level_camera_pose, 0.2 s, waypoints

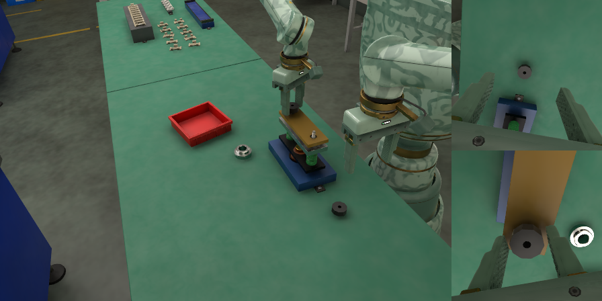R 136 529 836, 0 100 -1, -74 0 -67, 45. L 241 480 540, 1 100 0, -95 1 -31, 72. Base. Camera 687, -5 62 78, 100 8 0
R534632459500600499426500433045 L560620385501600500405501469072 B500500500

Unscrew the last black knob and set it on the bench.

R534632459500600500403500477045
